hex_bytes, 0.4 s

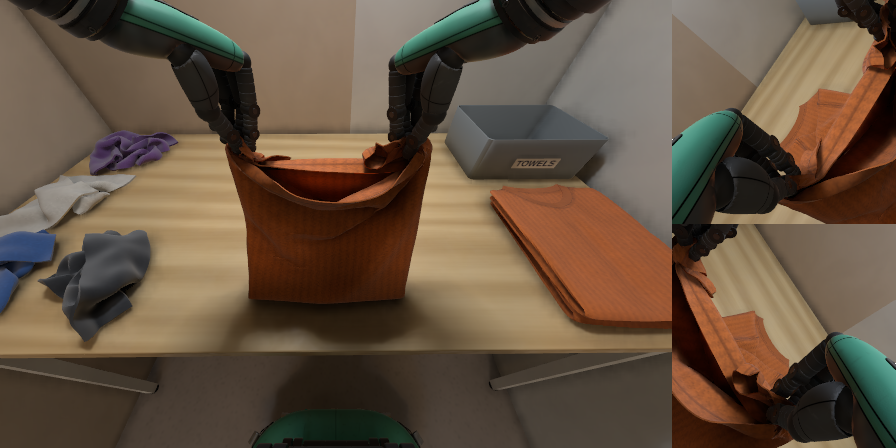R 84 136 254, -2 100 3, -52 -4 86, 0, tips 15 38 125, 22 53 127, 1 52 125, -13 49 123, -28 49 109. L -116 134 255, 2 100 4, -50 4 -87, 0, tips 13 -43 124, 22 -53 126, 1 -53 126, -13 -47 122, -27 -49 109. Base. Head 0 34. Camera 402, 0 74 67, 100 0 0

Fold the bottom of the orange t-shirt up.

800800800800800800FF5800800800800800800800800800800800800800800800800800800800800800FEE8008008008008008008008008008008008008008008008467F57FF800800
